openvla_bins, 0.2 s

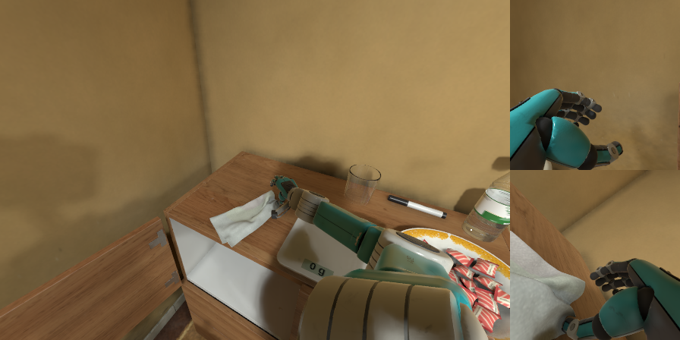R 61 65 627, -21 38 90, -30 -90 31, 45, tips 11 3 82, 14 58 83, 3 58 82, -8 59 80, -18 60 72. L -361 429 132, -44 -3 90, 87 25 43, 35, tips 10 -9 82, 14 -53 83, 2 -54 83, -8 -54 80, -18 -55 72. Head -60 33. Camera 1223, 0 -84 -55

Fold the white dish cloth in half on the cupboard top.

127 127 128 128 121 125 219 128 128 128 128 128 128 128 128 128 128 128 128 128 128 128 128 128 128 128 128 128 139 128 128 128 128 128 128 128 128 128 128 128 128 128 128 128 128 128
